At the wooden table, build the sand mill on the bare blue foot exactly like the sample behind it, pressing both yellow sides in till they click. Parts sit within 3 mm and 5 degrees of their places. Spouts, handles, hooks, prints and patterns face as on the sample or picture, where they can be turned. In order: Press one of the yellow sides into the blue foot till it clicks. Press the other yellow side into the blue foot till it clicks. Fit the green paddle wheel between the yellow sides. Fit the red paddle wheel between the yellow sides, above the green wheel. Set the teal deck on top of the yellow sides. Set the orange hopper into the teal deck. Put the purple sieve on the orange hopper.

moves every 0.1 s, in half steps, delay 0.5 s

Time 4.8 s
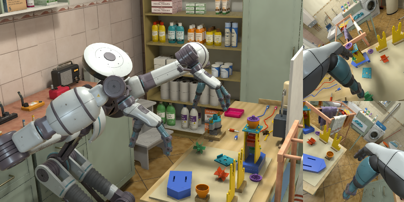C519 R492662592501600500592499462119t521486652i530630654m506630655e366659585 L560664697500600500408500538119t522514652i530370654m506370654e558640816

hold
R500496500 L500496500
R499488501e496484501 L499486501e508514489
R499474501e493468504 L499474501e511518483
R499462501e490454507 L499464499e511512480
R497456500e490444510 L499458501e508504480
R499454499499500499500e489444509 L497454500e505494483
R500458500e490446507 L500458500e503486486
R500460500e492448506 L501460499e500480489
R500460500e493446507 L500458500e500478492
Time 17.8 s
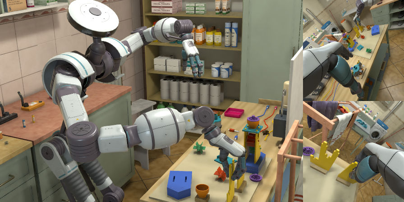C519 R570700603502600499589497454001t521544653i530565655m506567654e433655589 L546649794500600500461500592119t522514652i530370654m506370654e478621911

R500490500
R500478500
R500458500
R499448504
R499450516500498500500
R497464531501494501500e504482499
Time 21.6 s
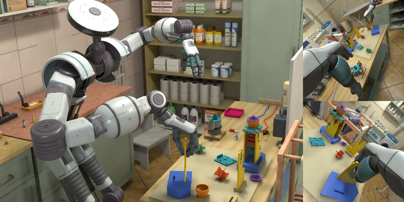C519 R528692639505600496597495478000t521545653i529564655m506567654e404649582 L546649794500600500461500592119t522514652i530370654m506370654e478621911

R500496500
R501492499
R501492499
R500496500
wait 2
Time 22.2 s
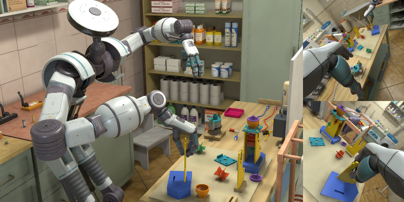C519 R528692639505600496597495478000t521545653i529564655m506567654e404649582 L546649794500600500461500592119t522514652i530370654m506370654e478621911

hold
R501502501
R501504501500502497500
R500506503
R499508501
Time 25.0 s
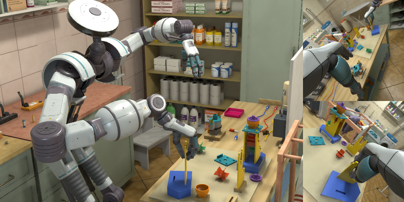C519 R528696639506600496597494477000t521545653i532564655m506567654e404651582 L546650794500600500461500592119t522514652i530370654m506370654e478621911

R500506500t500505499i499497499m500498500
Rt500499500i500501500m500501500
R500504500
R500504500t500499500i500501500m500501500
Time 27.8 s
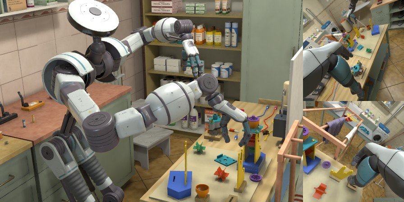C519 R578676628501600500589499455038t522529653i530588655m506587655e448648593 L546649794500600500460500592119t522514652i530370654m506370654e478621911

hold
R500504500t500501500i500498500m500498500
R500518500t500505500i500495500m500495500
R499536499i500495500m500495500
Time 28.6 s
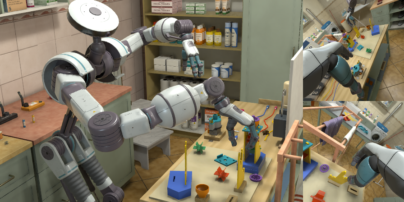C519 R582680626502600500588498453035t522530653i530586655m506585655e453649596 L546649794500600500461500592119t522514652i530370654m506370654e478621911

R500546500t499504500i500494500m500495500e493516501
R500536500t500504500i500494500m500495500
R500522500t500504500i500494500m500495500
R500512500t500504500i500494500m500495500
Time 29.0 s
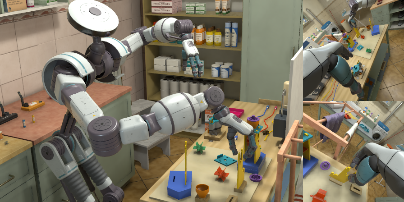C519 R582692626502600500588498453022t522535653i530578655m506579655e451655596 L546649794500600500461500592119t522514652i530370654m506370654e478621911

R500504500t500504500i500494500m500495500
Rt500505500m500494500
Rt500505500i500497499m500495500
Rt500503499i499496498m500499499
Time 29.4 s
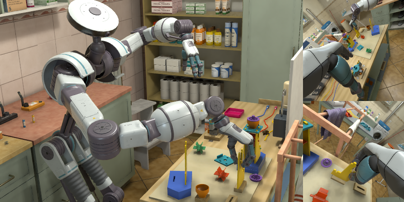C519 R582700626502600500588498453011t521540653i530571655m506572655e450658597 L546649794500600500461500592119t522514652i530370654m506370654e478621911

Rt501509497i499492497m500498498
Rt502515494i499489496m501496497
Rt502516495i500489496
Rt502516495i500488496m500495498
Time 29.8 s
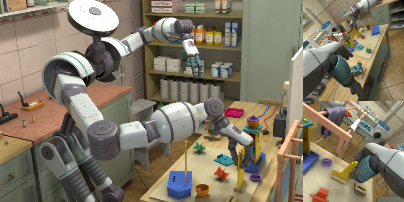C519 R582700626502600500588498453003t521543654i530566655m506567655e450658597 L546649794500600500461500592119t522514652i530370654m506370654e478621911

Rt501516495
hold
hold
R500490500
R500476500
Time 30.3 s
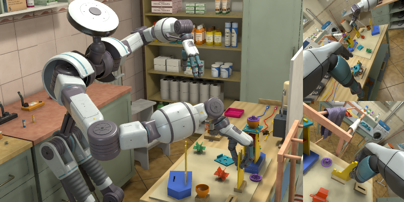C519 R582700626502600500588498453000t522545653i530565655m506567654e450658597 L546649794500600500461500592119t522514652i530370654m506370654e478621911

R500456503500496500500
R499448507500492500500
R499452521500478500500
R498466537499464501500e496480493
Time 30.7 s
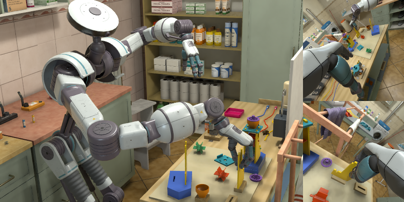C519 R582700626502600500588498453000t522544653i531564655m505566654e450658597 L546649794500600500461500592119t522514652i530370654m506370654e478621911

R492470554499448501500e491482492
R487466565500438500500e490484490
R480464570503432500500
R474466567503430500500
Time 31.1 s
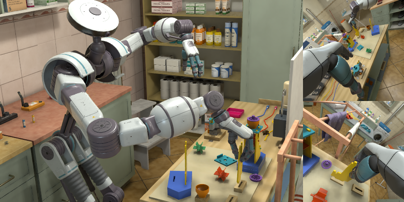C519 R582691627503600500590497456000t521544653i531564655m505566655e451655596 L546649794500600500461500592119t521514652i530370654m506370654e478621911

R470462565501430501500
R465464564501430501500
R460464561501430501500
R455464557503430503500e506492503
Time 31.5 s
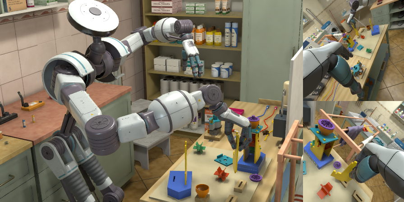C519 R580684640502600499600498498000t521544653i531564655m505567655e449651594 L546650794500600500461500592119t522514652i530370654m506370654e478621911

R450464551503432503500e510492504
R444464546501432501500e511494506
R437470539500430503500e511500506
R431468530500430503500e511498506
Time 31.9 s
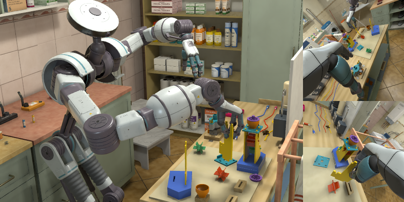C519 R574678652503600500592498540000t521544653i531564655m505567655e449650594 L546649794500600500460500592119t522514652i530370654m506370654e478621911

R428472519501430504500e510498504
R424478509501430504500e506498503
R424484498501430504500e504500501
R422490488500430503500e501500501
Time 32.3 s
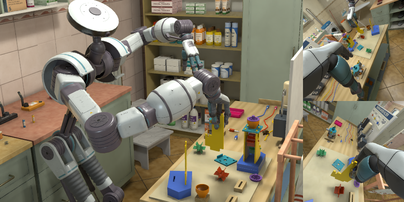C519 R561670663503600501558498582000t521544653i531564655m505567655e451649595 L546649794500600500461500592119t521514652i530370654m506370654e478621911

R422498477499430504500
R425504468499430504500
R430514460499430504500e493502496
R436522454499430504500e489476489
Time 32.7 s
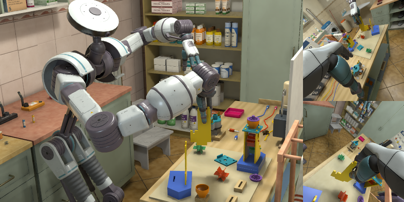C519 R546665666502600501513498599000t521544653i531564655m505567655e451649595 L546649794500600500461500592119t522514652i530370654m506370654e478621911

R442528451499430504500e483448483
R446534450497430503500e481436482
R453542448497430503500e486436486
R460552450497432503500e490440490
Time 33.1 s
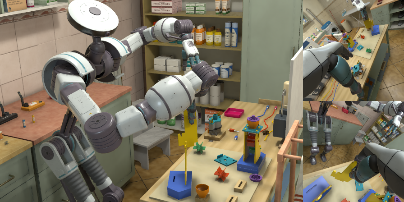C519 R531666660501600501465499594000t521544653i531564655m505567655e450650595 L546649794500600500461500592119t522514652i530370654m506370654e478621911

R468556455497434503500e496440496
R476560462497436503500e501442499
R486554472499444501500e510446504
R493548482497456500500e511454506
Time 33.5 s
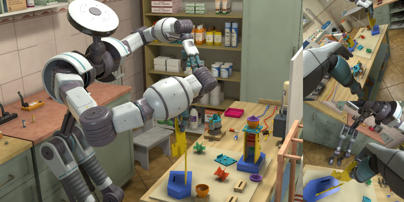C519 R521672651501600501429500570000t521544653i531564655m505567655e447642592 L546649794500600500460500592119t521514652i530370654m506370654e478621911

R496532490497474500500e509464506
R496522496e507478504
R499510499
hold
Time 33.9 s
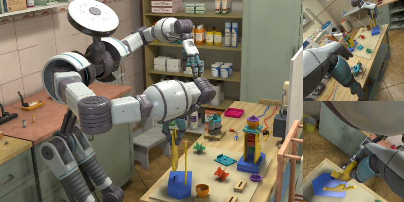C519 R515683643500600501405500532000t521544653i531564655m505567655e445630590 L546649794500600500460500592119t522514652i530370654m506370654e478621911

hold
hold
hold
R501504501499504504500e506494503
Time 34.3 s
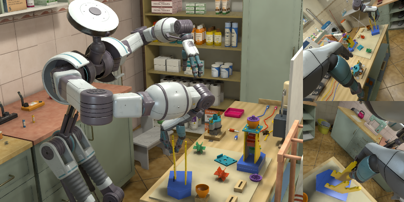C519 R515690641500600500401500517000t521544653i531564655m505567655e447623591 L546650794500600500461500592119t522514652i530370654m506370654e478621911

R500506503499508510500e513486507
R501508504500508508500
R501508501e509484506
R500510500e503482503
R499506499e503482503
R499510501e503484503
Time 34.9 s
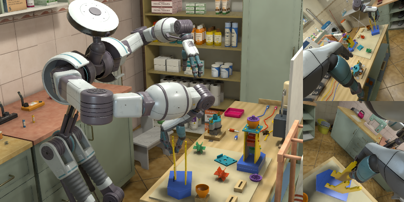C519 R514690641499600499402499518000t521544653i531564655m505567655e447623591 L546649794500600500461500592119t522514652i530370654m506370654e478621911

R500510500e509484506
hold
hold
hold
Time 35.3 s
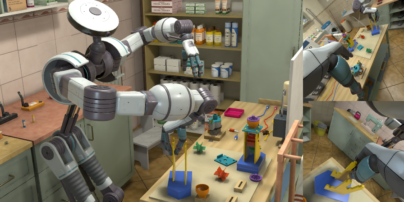C519 R515692642495600500402495521000t521544653i531564655m505567655e450619593 L546649794500600500461500592119t522514652i530370654m506370654e478621911

hold
R500508500t502520493i498487495m501493497
R503516500t503524491i498485493m501492496
R503520500t503525491i499484493
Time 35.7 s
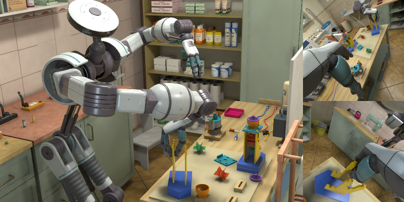C519 R514694642495600500402495521000t521544653i531564655m505567655e450617593 L546650794500600500461500592119t522514652i530370654m506370654e478621911

R500518500
R500522500
R499524499
R500518497
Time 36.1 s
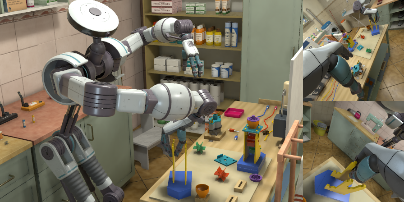C519 R514695642495600500402495521000t521545653i530564655m506566655e450618593 L546649794500600500461500592119t522514652i530370654m506370654e478621911

R500508497500500503500
R499500499
R499494499e503490503
R499494499
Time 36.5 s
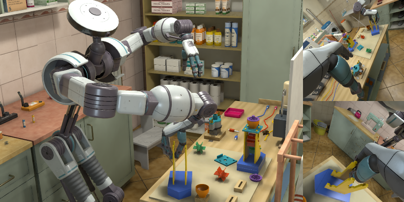C519 R515696642495600499402496521000t522545653i532563655m506566654e451618593 L546649795500600500461500592119t522514652i530370654m506370654e478621911

R500494500
hold
hold
hold
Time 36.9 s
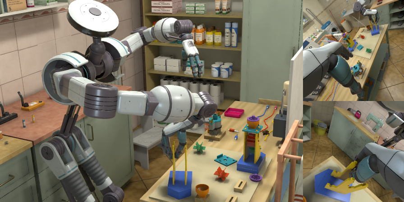C519 R515696642495600499402495521000t522545653i532563655m506566654e451618593 L546650794500600500461500592119t521514652i530370654m506370654e478621911

R500502500t502519493i497487495m501494497
R500506500t501507498i499495498m500498499
Rt500499500i501500500m499500500
R500504500i501500500m500501500
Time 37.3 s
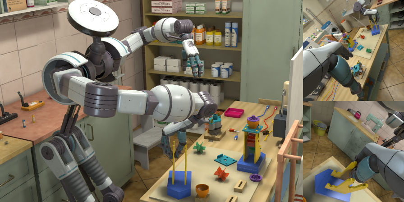C519 R515696642494600500402495521000t522545653i532563655m506566654e451617594 L546649794500600500461500592119t522514652i530370654m506370654e478621911

R500504500t500499500i500501500m500501500
R500500500m500501500
R500490500t500498500i500502499m500503500
R500478500t500494500i500509499m500507500
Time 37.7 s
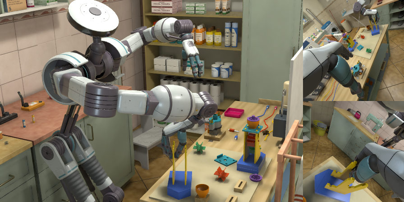C519 R515696642494600499402495521001t522544653i531564655m506567655e451618594 L546649794500600500461500592119t522514652i530370654m506370654e478621911

R500458500t500491500i499515499m500510500e496470501
R500442500t500490500i499516500m500511500e493444504
R500422500t500490500i499513500m500511500e493436507
R501414504t500490500i499510501m500511500e492448506
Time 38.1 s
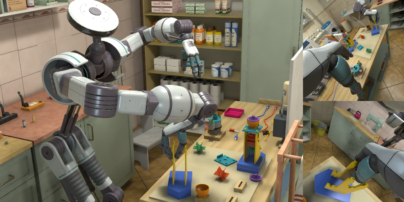C519 R515696642494600499402495521004t522542653i532566655m506568655e451618594 L546649794500600500461500592119t522514652i530370654m506370654e478621911

R506426514t500489500i499510500m500511500e500460508
R512452528500502500500t500488500i499510500m500511500e516462515
R523478548t500488500i500511500m500511500e533458529 Le499500501
R533498566t500489500i500511500m500511500e551472536
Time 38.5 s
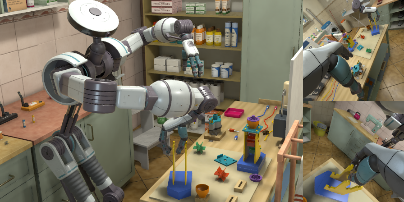C519 R515689642495600500402495521024t521534653i531579654m506578655e450612594 L546649794500600500461500592119t522514652i530370654m506370654e478621911

R542516583501502499500t500489500i500511500m500511500e563492539
R545524591500502497500t500489500i500511500m500511500e568504542
R546532593i500508500m500508500e571506547
R543544593501502499500t500496500e573518549
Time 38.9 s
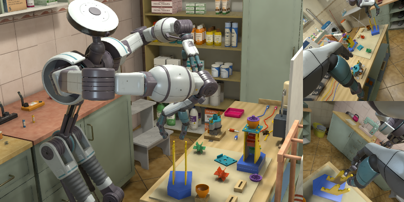C519 R516674645495600499402495521051t521521653i530593654m506592655e450602596 L546649794500600500461500592119t522514652i530370654m506370654e478621911

R545544591501502496500t500500499e568518550
R543546590t500501500e566524550
R543548590501502496500t500501500e567528554
R542552589e564530557
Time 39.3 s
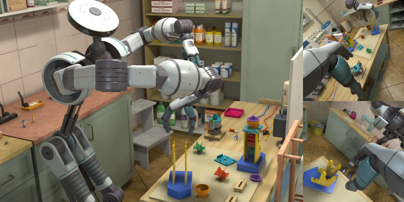C519 R524675660496600499403496523079t521507653i530607655m505607655e462599604 L546649794500600500460500592119t521514652i530370654m506370654e478621911

R542552589501502496500e560546553
R542550586e556548555
R538562584503502497500e556552557
R540554582501502496500e550538560
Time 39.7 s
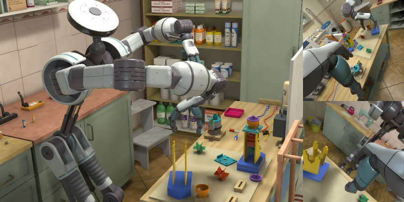C519 R534685681497600499403497524086t521504653i530611655m505611655e481604618 L546649794500600500461500592119t522514652i530370654m506370654e478622911

R535556573e544538558
R528548561501502496500e534532548
R520536539e522522532
R509528523e513518518
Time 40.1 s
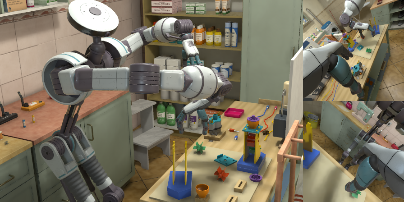C519 R542696699498600499403498525086t521504653i530611655m505611655e493613630 L546650794500600500461500592119t522514652i530370654m506370654e478621911

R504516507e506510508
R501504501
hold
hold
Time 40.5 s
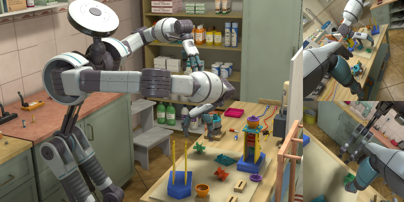C519 R549706713500600500404500526086t521504653i530611655m505611655e501619640 L546649794500600500461500592119t522514652i530370654m506370654e478621911

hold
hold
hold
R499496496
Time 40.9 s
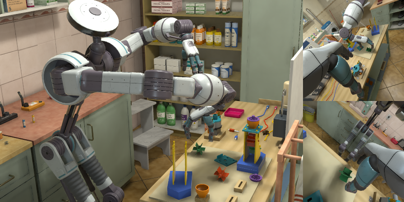C519 R550709715501600500404500526086t521504653i530611655m505611655e501620641 L546649794500600500461500592119t522514652i530370654m506370654e478621911

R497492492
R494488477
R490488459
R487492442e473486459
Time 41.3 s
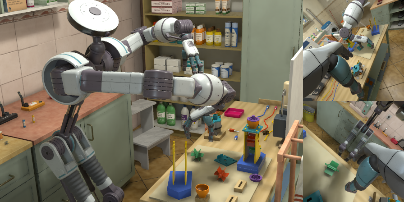C519 R550709715501600500404501526086t521504653i530611655m505611655e501620641 L546649794500600500461500592119t522514652i530370654m506370654e478621911

R484498437e471488458
R487506451500502500500
R491512472
R497512489
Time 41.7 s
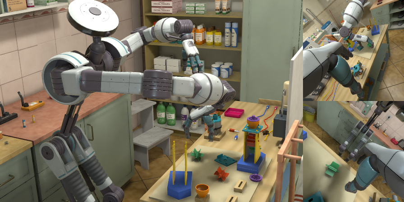C519 R549707712501600500404501526086t521504653i530611655m505611655e499619638 L546649794500600500461500592119t522514652i530370654m506370654e478621911

R500510494
hold
hold
hold
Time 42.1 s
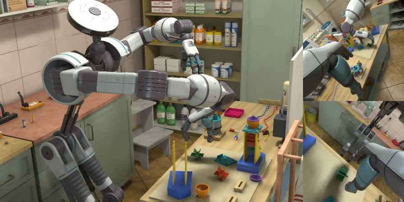C519 R546707701501600501404501527086t521504653i530611655m505611655e494619631 L546649794500600500461500592119t522514652i530370654m506370654e478621911

R499494499
R499488496
R498484490
R497488486
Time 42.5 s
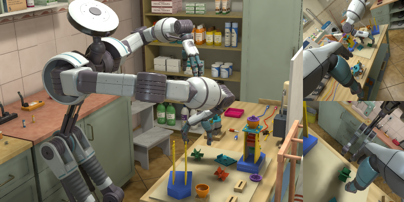C519 R546709700501600501404501527086t521504653i530611655m505611655e494619630 L546649794500600500460500592119t522514652i530370654m506370654e478621911

R496498484
R496506487
R499514493499502501500e499502499
R500514497e501502501
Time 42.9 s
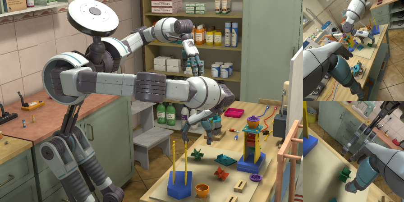C519 R546708700501600500404501527086t521504653i530611655m505611655e494619630 L546649794500600500461500592119t522514652i530370654m506370654e478621911

R501510499e501502501
Re500502500
hold
hold
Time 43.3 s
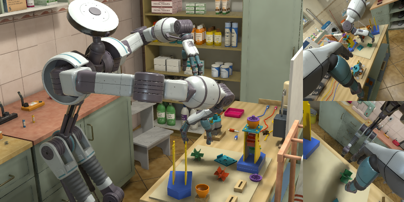C519 R545707697501600500404501527086t521504653i530611655m505611655e492619628 L546649794500600500461500592119t522514652i530370654m506370654e478621911

R499514501t500502500i500498500m500498500
R500526500t500505500i500495500m500495500
R500538500t500509500i500492500m500492500e504518504
R500540500t500511500i500490500m500490500e504518504
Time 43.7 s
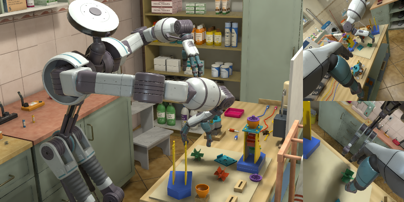C519 R545709696500600500404500528086t521504653i530611655m505611655e492619628 L546649794500600500461500592119t522514652i530370654m506370654e478621911

R499536501t500511500i500489500m500489500e504518504
R499530501t500511500i500489500m500489500e503516503
R503516500501500499500t500509500i500489500m500489500
R500510500t500509500i500489500m500489500
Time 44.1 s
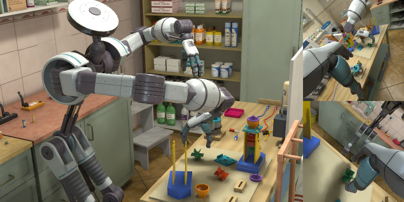C519 R545712696500600500404500528080t521507653i530608655m506608655e493622628 L546649794500600500461500592119t522514652i530370654m506370654e478621911

R500504500t500509500i500489500m500489500
Rt500510500i500489500m500489500
Rt500510500i500489500m500489500
Rt500510500i500494500m500494500
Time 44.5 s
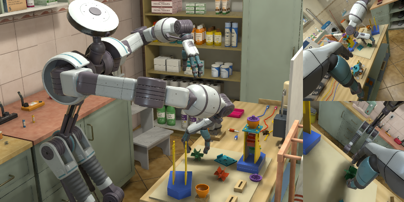C519 R545719697500600500404500528056t521519653i530596655m506596655e494624629 L546649794500600500461500592119t522514652i530370654m506370654e478621911

Rt500503500i500499500m500499500
Rt500503499i500496499m500498499
Rt501508497i500492497m500496498
Rt501511496i500490496m501494497
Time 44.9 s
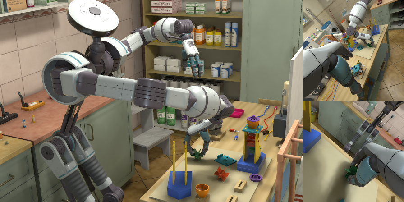C519 R545720697501600500404501528027t521532653i530580655m506580655e493625629 L546649794500600500461500592119t522514652i530370654m506370654e478621911

Ri500492497m501496498
Rt501512497i499491498m500495499
R500498500
R500488500
